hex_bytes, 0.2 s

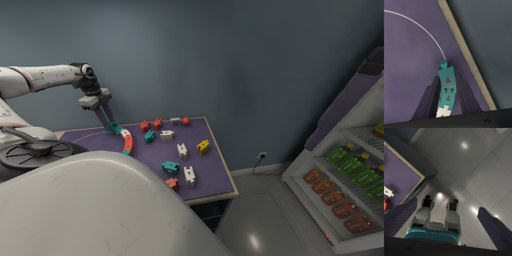R 245 150 94, 0 100 0, 70 0 -72, 128. L -432 414 529, 0 100 0, 16 0 99, 32. Base. Head 46 40. Camera 486, 0 64 76, 100 0 0

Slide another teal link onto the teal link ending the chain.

80080080080080080000080780B8AD800800800D5C800800800800800
